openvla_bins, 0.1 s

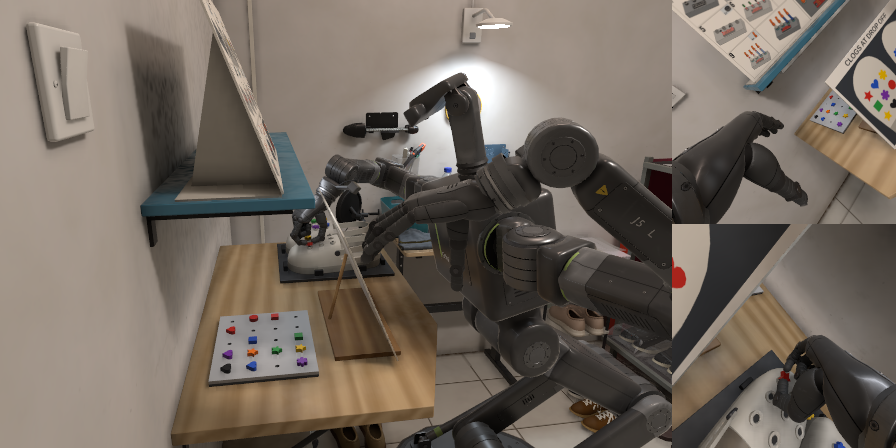R -73 59 1274, -2 96 28, -88 12 -46, 5, tips 18 33 105, 18 61 107, 7 45 66, -10 42 59, -22 40 54. L 103 55 625, -26 90 36, 91 35 -21, 96, tips 15 12 123, 21 -106 124, 4 -106 125, -13 -107 122, -28 -104 102. Base. Camera 514, -1 -96 -29

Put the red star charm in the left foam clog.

123 128 124 127 118 128 33 128 126 128 128 129 128 128 128 130 128 128 129 128 128 129 128 128 128 128 128 128 255 128 128 128 128 128 128 128 128 128 128 128 128 128 128 128 128 128 128
